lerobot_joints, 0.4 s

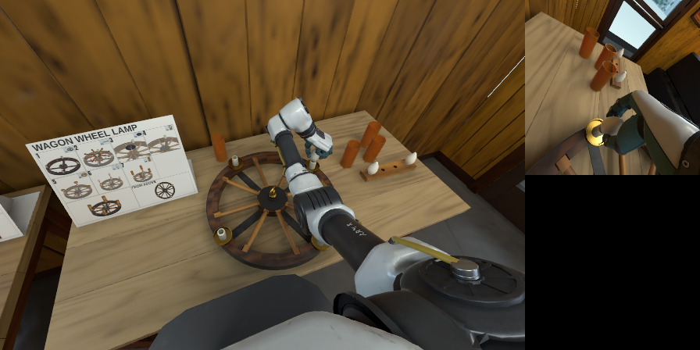R joints 42 8 55 -30 -104 102, 529 -410 917, 4 0 -100, -38 -92 -1, 26, tips 13 23 124, 23 65 125, 7 64 125, -10 43 55, -22 42 51. Torso joints 407. Base. Camera 67 -29 1503, 58 -21 -78, -34 -94 0
{"j1.pos": 41.7, "j2.pos": 8.0, "j3.pos": 55.2, "j4.pos": -30.3, "j5.pos": -103.9, "j6.pos": 101.8, "grip.pos": 28, "thumb_x.pos": 13.0, "thumb_y.pos": 23.1, "thumb_z.pos": 124.0, "index_x.pos": 23.1, "index_y.pos": 65.1, "index_z.pos": 125.5, "middle_x.pos": 6.8, "middle_y.pos": 64.1, "middle_z.pos": 125.1, "ring_x.pos": -10.0, "ring_y.pos": 43.1, "ring_z.pos": 55.5, "little_x.pos": -21.7, "little_y.pos": 41.6, "little_z.pos": 50.7, "t1.pos": 406.7, "forward.pos": 0.0, "left.pos": 0.0, "turn_left.pos": 0.0}

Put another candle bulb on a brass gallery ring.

{"j1.pos": 48.2, "j2.pos": 8.0, "j3.pos": 44.1, "j4.pos": -27.9, "j5.pos": -107.8, "j6.pos": 114.9, "grip.pos": 12, "thumb_x.pos": 17.5, "thumb_y.pos": 39.1, "thumb_z.pos": 121.1, "index_x.pos": 22.3, "index_y.pos": 59.2, "index_z.pos": 123.9, "middle_x.pos": 5.8, "middle_y.pos": 56.1, "middle_z.pos": 121.1, "ring_x.pos": -10.3, "ring_y.pos": 42.6, "ring_z.pos": 55.6, "little_x.pos": -21.1, "little_y.pos": 41.1, "little_z.pos": 51.3, "t1.pos": 406.6, "forward.pos": 0.1, "left.pos": 0.0, "turn_left.pos": 0.0}
